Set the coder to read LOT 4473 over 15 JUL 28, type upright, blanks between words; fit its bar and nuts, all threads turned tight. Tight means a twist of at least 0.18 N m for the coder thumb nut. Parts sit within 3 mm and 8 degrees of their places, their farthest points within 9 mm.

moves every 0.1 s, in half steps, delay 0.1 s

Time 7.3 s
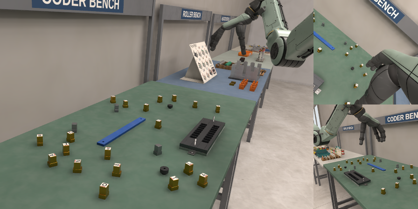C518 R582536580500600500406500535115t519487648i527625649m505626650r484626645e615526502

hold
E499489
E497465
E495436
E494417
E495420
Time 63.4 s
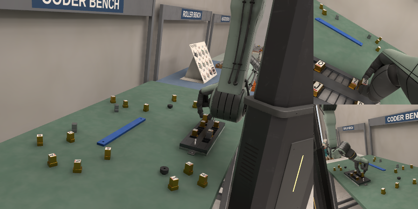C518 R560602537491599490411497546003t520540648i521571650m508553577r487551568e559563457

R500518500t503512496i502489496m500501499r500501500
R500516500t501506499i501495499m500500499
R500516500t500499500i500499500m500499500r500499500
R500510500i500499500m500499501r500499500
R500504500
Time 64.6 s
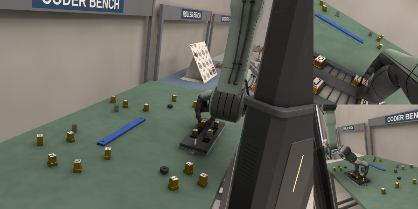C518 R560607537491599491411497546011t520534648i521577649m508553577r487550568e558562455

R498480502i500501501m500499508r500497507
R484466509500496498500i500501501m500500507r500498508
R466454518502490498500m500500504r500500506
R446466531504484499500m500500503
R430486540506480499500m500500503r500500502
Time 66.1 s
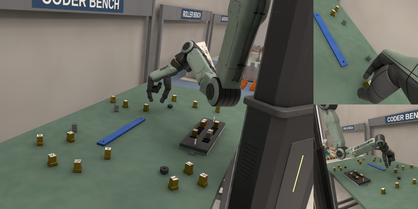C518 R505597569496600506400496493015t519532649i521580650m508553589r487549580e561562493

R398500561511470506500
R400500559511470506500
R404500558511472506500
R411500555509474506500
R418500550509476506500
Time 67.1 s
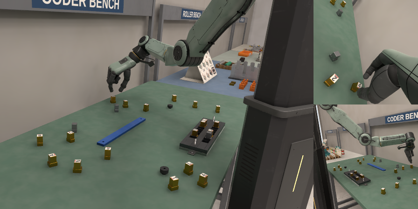C518 R457599597484597516415494448015t519532649i521580650m508553589r487549580e532537534

hold
R502502500502500500500
hold
R502504500t500503500i500498500
R502518500502498502500t500506500i500494500
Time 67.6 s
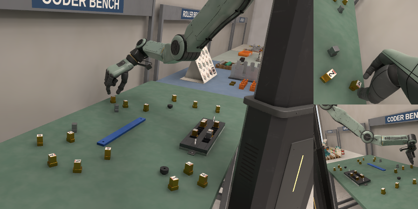C518 R455602599482597517416494446015t519532649i521580650m508553589r487549580e530534537

R502534498502496502500t500506500
R502532498t500506500i501494500
R500522500t500505499i501495499
R500512500t501510497i502490497m500500497r500500497
Rt501510497i501490497m500500496r500500496
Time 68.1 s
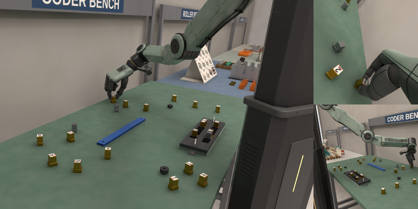C518 R455609599481597517417494444005t519539649i521574650m508553589r487549580e530533538

R500502500t501509497i501492497
Ri501491497m500500496r500500497
R500500500m500500496r500500497
R500494500t502511497i502489497m500500496r500500497
R500480500t502514496i502486496m500500496r500501497
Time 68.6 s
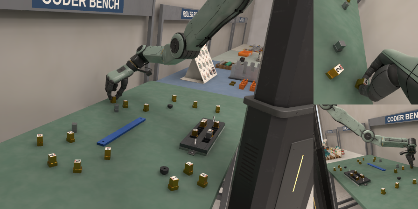C518 R455609599481597517417494444003t519540648i521572650m508553583r487549574e530533538

R500464500t502515496m500500496r500501497
R512452502500502500500t502514496r500501497
R529446507500504500500t501512496i502488496m500500497r500501497
R562456515500510500500t501510497i502490497m500501497
R592472521500514500500t501508498i501492498r500501498
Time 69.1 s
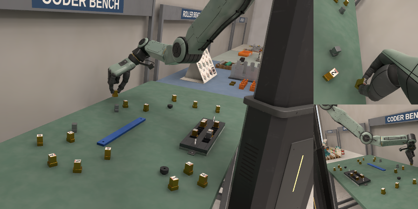C518 R458599599481597518416494445003t520541648i521572650m508553578r487550569e533537535

R611486518498516500500r500501499
R617492515498518500500t501508498i501493498
R618498509500518500500t501507498
R619500503500518500500t501506498i501494498
R621500495498520498500t501505499i500495499m500500501r500500501
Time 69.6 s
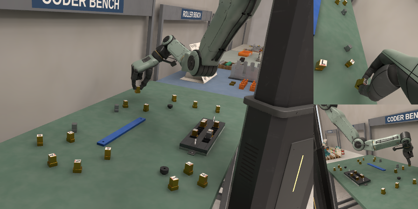C518 R491595604484596521408493461004t519540648i521572650m508554576r487551568e552549526

R620502489498520498500m500500502
R619502481500520498500t501508498i501493498
R618502474500522498500t501507498i501493498m499500500
R615502468498522500500t501505499i501495498
R613502461498522500500t501504499i501496499m500499501r500499501
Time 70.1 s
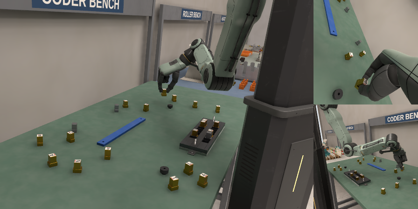C518 R521595600488596524403493478004t520540649i521572650m508554577r487551569e563556514

R610502453498524498500m500499503r500499502
R606502444498524498500t500506498i500495498
R599500434500524498500m500500501
R595500426500524498500t501507498i501493498m500501499r500500499
R588502418498526498500t501510498i501490498
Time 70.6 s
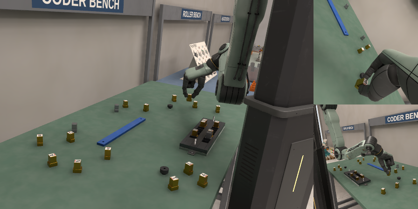C518 R550594586493596525400493500004t520540648i521573650m508553579r487550570e570562495

R579504411498528498500t501515496i502486496r500501499
R565502400498528500500i502485495m500500498r500501499
R552502393498528500500t501511497i502489496r500501498
R532502390498528498500t501508498i501492498
R512502388498526498500t501505499i501495499
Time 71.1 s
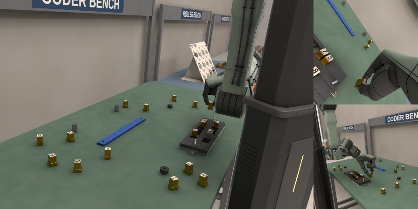C518 R571594560499596526404492525003t520540649i521572650m508554577r487551568e564564469

R486502394498522498500m500500501r500500501
R464502404498518498500t501504499i501496499m500500502r500499502
R447502421t500503499i500497499m500499504r500499504
R440502440498502500500m500499504r500498504
R442506459t500502499i500498499m500499505r500499504
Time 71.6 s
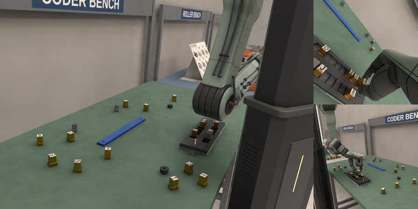C518 R566595533505596526410493543004t520540649i521573650m508553579r487551570e543556442

R456514474500498500500m500500504r500499503
R472514485500496500500t501504499i501496499
Rt501508498i501492498m500501499r500500499
Rt501512497i501488497m500500497r500501497
R500500502t501512497m500500496
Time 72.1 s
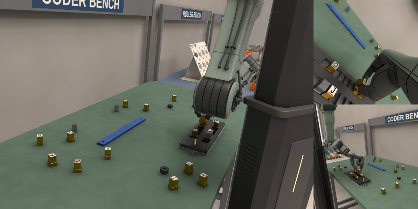C518 R555597526505597525409494541004t520540648i521573650m508553584r487549574e542550428

Ri502489497m500500496r500501497
Rt501508498i501492497m500500496r500501497
R500508500498500502500t501506498i501494498m500501497
R498520502495500503500t500504499i500496499m500501500
R498524502m500500502r500499502
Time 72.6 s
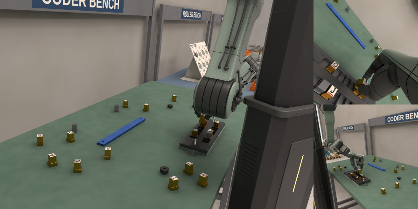C518 R555598526504597525409494541004t520540649i521572650m508553577r487551569e542551429

R500524502t501506499i501494499
R500522500i501494498
R500518500t501505499i501495499
R500516500t500502499i500498499
R500516500t499500500i500501500
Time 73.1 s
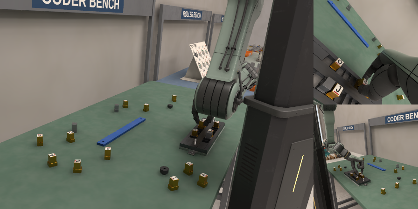C518 R555604526503597523409493541004t520539649i521572650m508553579r487550571e543551429

R500510500t500499500
Ri500501500
Rt500499500
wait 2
Rt500495500i499504500
Rt500491500i499506500m500500502r500499503
R500500500t500490500m500501504r500499506
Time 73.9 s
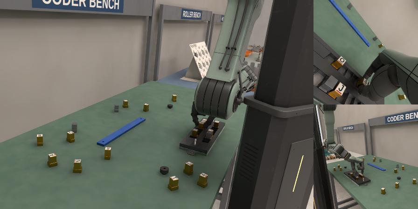C518 R555606526504597523409493541006t519538648i521575650m508553579r487550571e543551429

R500498500t501491501m500502505r500499506
R500492500t501494500m499501504r500499505
R500486500i500499500
R513472506t500503500m500500502r500500502
R531456518498498500500t500505500m500500502
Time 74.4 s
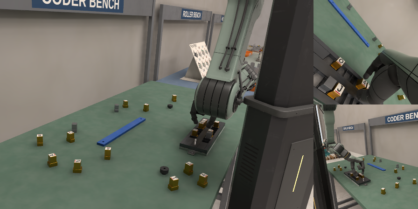C518 R555605526504597523409493541021t520527648i520580650m508554585r487548578e543551429

R554462536m500500502
R578484555496498501500
R574496574493502503500t499501500m500499502
R543498599493514503500
R504500604496520501500
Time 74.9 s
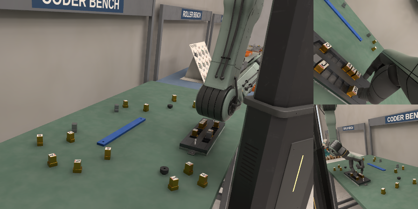C518 R570598538502598521409493541015t520532649i520580650m508554587r487548579e549560450

R462500585498522500500m500499501
R437498568500522500500
R427498556502520502500
R423500545502520502500m500500501
R420500537502518502500
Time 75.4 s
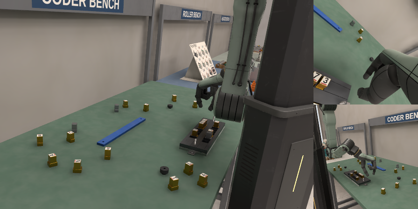C518 R561598561505599516419495558014t519532649i520580650m508552589r487548579e562563458

R416500528502516502500
R413500519502516502500
R414500515502516502500
R413500509502516502500
R412500503502514502500
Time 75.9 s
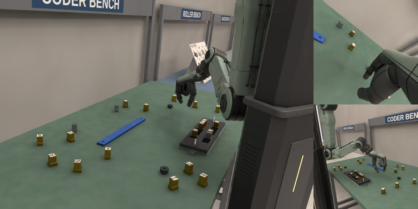C518 R538598568507599514430495571014t519532649i520580650m508552590r487548579e568563459

R411500498502514502500
R410500494500514502500
R409500488500514502500
R407498483502514502500
R409500478500512502500
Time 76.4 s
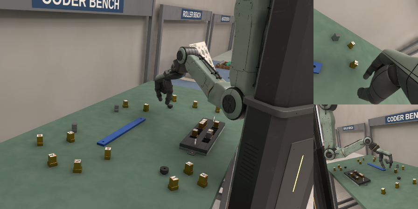C518 R511598567509599513442494581014t519532649i520580650m508552590r487548579e571564468

R407498473500512502500
R405500465500514502500
R402500458500514502500
R401500452500514502500
R400500444498516502500
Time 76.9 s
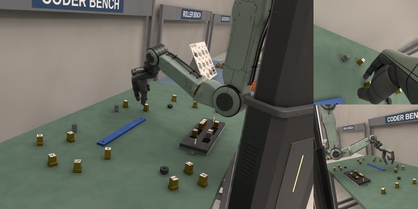C518 R487598559510599512452494587014t519532649i520580650m508552590r487548579e565564475

R400500435498516502500
R400500425500516502500
R403500418500516502500
R408498412498514502500
R415498408498514502500
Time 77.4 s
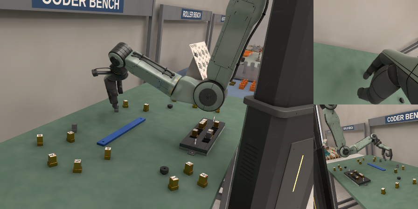C518 R460598540511599511466493594014t519532649i520580650m508552590r487548579e547562480

R422502405498516502500
R428504404498514502500
R439506408498512502500
R450510418498510502500
R463518434498508502500
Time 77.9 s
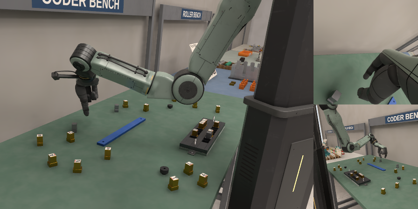C518 R439599514511599509480493598014t519532649i520580650m508552590r487548579e528557476

R474522451498506500500
R487516473
hold
R502500500500500502500
hold
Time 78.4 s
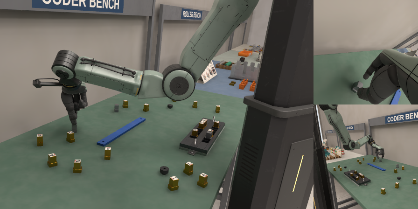C518 R432603502511599508485494599014t519532649i520580650m508552590r487548579e521553472

hold
R500516500t500502500i500497500
R500532500t500505500i500494500
R500530500i501493500
R500520500t500504500
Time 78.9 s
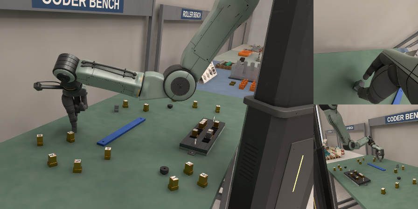C518 R433607502511599508485494599009t519535649i521576651m508552590r487548579e521554472

R500512500t500504500
Rt501504499i501494498m500500499
Rt501509497i502488496m500500496r500500497
Rt501511496i502486495
R500496500t501511497i502489497m500500496r500500496
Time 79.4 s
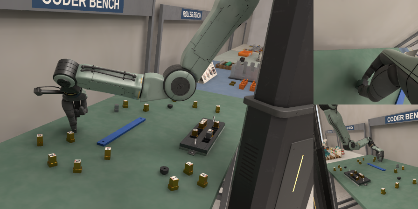C518 R433609502511599508485494599004t520538648i522571650m508552588r487549579e521554472

R500492500t501513496i502487496m500500496r500500497
R502478500t502515496i502486495m500500496r500500497
R504462503m500500496r500500497
R509452516498498500500t502513497i502487496m500500496r500501497
R520448536498494498500t502512497i502488497m500500496r500501497
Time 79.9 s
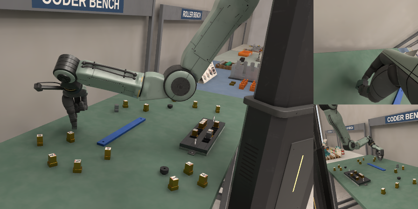C518 R433604503510599508485494599003t519538648i522570650m508553582r487549573e522554472

R537460566500490498500t501511497i501489497m500500497r500501497
R555476589500488500500t501509498i501491497m500501497r500501497
R568486599500486500500t501506498i501493497
R576492599502486500500t501505499i501496499r500502499
R583496594502484500500t501504499i500497499m500500501r500501501
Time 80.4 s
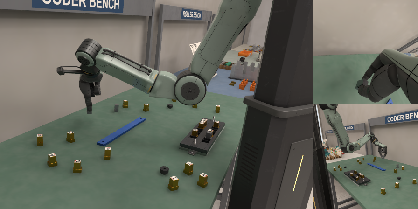C518 R444595522510599508475495597005t519538648i521570650m508554577r487550568e533559478

R588498589502484500500t501506499i500495499m500500502r500500502
R593500584502484500500i501494498r500499501
R597500580502484500500
R601500571502484500500t501505499
R602500563502484498500t501504499i501496499m500499501r500500501
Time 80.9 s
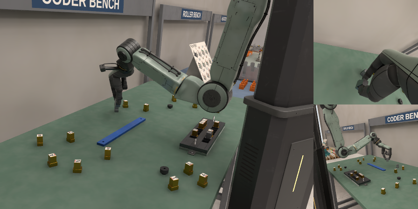C518 R469594546508599510460495591005t519538649i522571650m508554578r487551570e555564479

R600500553502484498500t501505499i500495499m500499502
R596500544500486500500t500506499
R595500535500486500500
R592500529502486498500t501504499i501496499r500500501
R589500524502486498500t501503499i501497499m500500501r500499502
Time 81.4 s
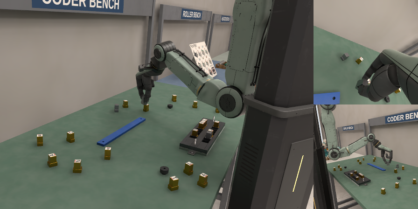C518 R497594560506599510446495584005t519538649i521571651m508553580r487551570e569564471

R586500517502486498500t501502499m500500502r500499503
R585502511500486498500i500498499m500500503r500499503
R584502507500486498500i500497499m500500504r500499503
R583500503500486498500t500505499i500495499m500500502r500500501
R580500496500486498500t501509498i501492498m500500498r500501498
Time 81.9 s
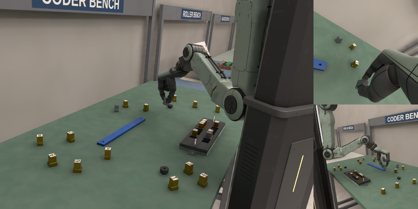C518 R521594565505599512435494576005t520537649i521571650m508553583r487549574e572564461

R581500492500486500500i501491498m500500496r500500497
R580500486500486498500t501507498i501493498r500501497
R577500479500486498500t500505499i501494499m500500496r500501497
R578500475498484498500t500504499i500496499m500501498
R575502467498484498500t500503499i500497499m500500501r500499500
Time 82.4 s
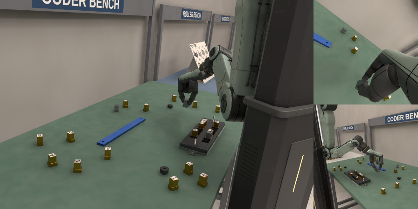C518 R543594562503599514425493566004t520538648i521571651m508553580r487550571e566563455

R573502458498482498500m500500503r500499502
R570502450498480498500t500502500i500498499m500499504r500499504
R560500436498480498500m500500504r500499504
R547502417496478497500t501504499
R525502405496478497500t501503499
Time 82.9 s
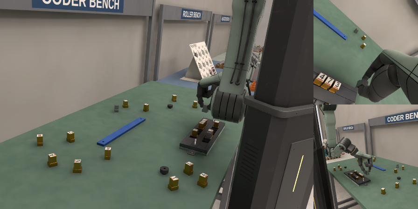C518 R562594549500599515415492552006t519537649i521571650m508552583r487549574e557562453

R488502398496482497500r500500501
R457502401496488497500t500503499i500496499
R440502414t500506499i501494499m500500499r500501499
R441504435496502499500i501493498m500500497r500501497
R454512453496504499500i501494498m500500496
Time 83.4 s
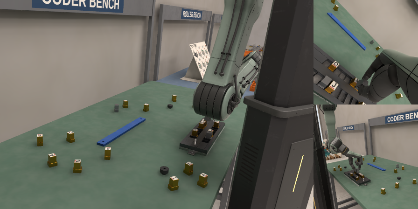C518 R558594523499599515408494540005t520538648i521571651m508553584r487549575e543554437

R471516470498504500500t501505499i501495499r500501497
Rt500504499i500497499m500500499r500500499
R496502497i500498499m500500501r500500501
Rt500503499i500498499m500500503r500499502
R500500500r500499503
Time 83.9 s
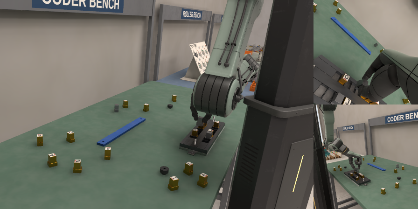C518 R551597516500599513410494542005t519538649i521571650m508553581r487550572e541548425

R502500500t501503499i501496499m500500503
R502500502t501505499i501494499m500500501r500500501 B500500503
R502500502t501507498i501493498m500500498r500501498 B499500506
R502500502500502500500m500500496r500501497 B499500510
R503500505t501506499i501495499r500501497 B499500513
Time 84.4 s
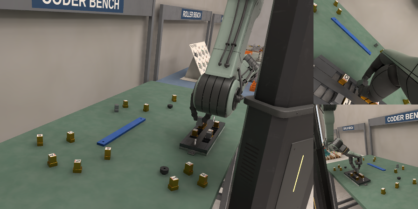C518 R550597516500599513409494542005t519538648i521571650m509553584r487549574e541548425

R505500505500504500500 B499500515
R509500508500506500500 B498500517
R510500508500506500500t500504499i500495498 B498500519
R510498509500506500500t500503499i500496498m500500501r500499501 B498500521
R512498509500506500500i500497499m500500502r500499502 B498500522
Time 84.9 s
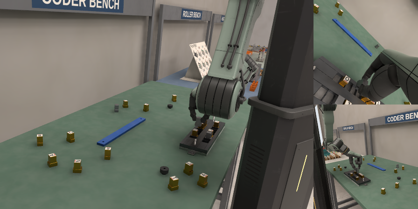C518 R549597516500599513409494540005t520538649i522571651m509553581r487550571e543549423

R513500512502508501500t500503500m500500503r500499503 B498500522
R513500512500508500500t501506499i501495499 B498500521
R514500510500508500500t501505499m499500500r500501500 B498500520
R515500511501508498500t501504499i501496499r500500499 B498500519
R513500511501508498500t500503499i500497499 B498500518
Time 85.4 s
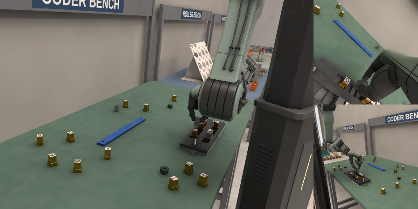C518 R548597515499599513408494539005t519538649i521571651m508553583r487549574e544550423

R512500508500508500500m500500501r500499501 B498500515
R512500507500506500500t500502499i500498499m500500502r500500502 B498500512
R512500507500506500500r500500502 B499500509
R510500506t500503499m500500502r500500502 B500500506
R507500505500504500500t501506499i501495499r500500501
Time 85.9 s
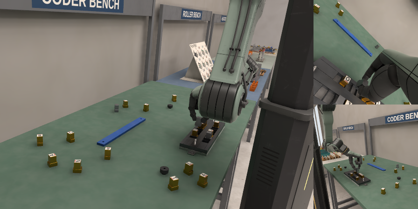C518 R549597515500599514409494540006t519537649i521571650m508553584r487549575e544551423

R505500504t501510498i501491498m500500498r500500498
R506498502500502500500t501511497i501489497m500500496r500500497
R504498502t501509498i501491497r500500497
Rt501506499i501493498m500500496r500501497
Rt501504499i501495499m500500496r500501497
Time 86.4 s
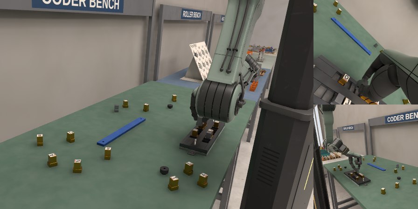C518 R551597516500599514409494542004t519539648i521571650m508553582r487549573e543551424

Rt501504499i501496499m500500498
Rt500503499i500497499m500500502r500500501
Rm500500504r500499503
Rt500503499i500498499m500500504r500499504
R500502500t500502500m500500504
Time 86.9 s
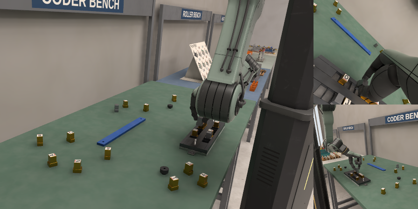C518 R551597516500599514409494542005t519537649i521571650m508553581r487550572e543551424

R499512502496506498500r500500502
R497524501494510498500t501506499i501495499
R497528501496506498500m500500498r500500499
R500524500t501505499
R500520500t500503499i500496499
